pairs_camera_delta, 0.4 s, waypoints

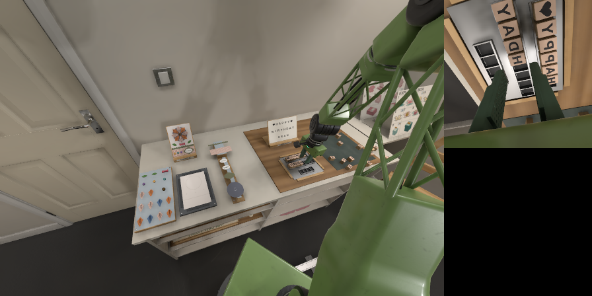R 445 64 803, 5 67 74, -30 -70 65, 33. Base. Camera 687, 0 -69 -73

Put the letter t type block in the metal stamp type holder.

position x=+140 y=-17 z=+0 rotation rx=-1.0 ry=-8.3 rz=-7.9 | base forward=+0 left=+0 turn_left=+0.0
